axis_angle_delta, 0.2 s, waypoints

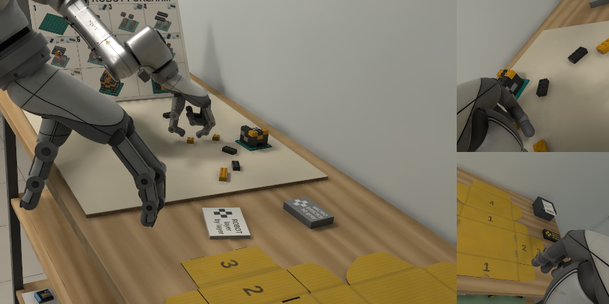R 492 -400 280, 0 0 -100, 100 0 0, 104, tips 9 -10 133, 25 112 135, 7 113 135, -11 113 131. L 551 436 26, 2 0 -100, -100 0 -2, 13, tips 16 -30 122, 18 -71 123, 7 -47 80, -11 -44 71. Base. Camera 619 -997 598, 2 92 -39, 100 2 8

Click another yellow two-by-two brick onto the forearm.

right position: 0.1 -0.1 -0.1
left position: 0.0 0.1 -0.7; gripper: 1.3; thumb: 0.0 0.0 0.0; middle: 0.0 0.0 0.0; ring: 0.0 0.0 0.0
base: 0.0 0.0 0.0
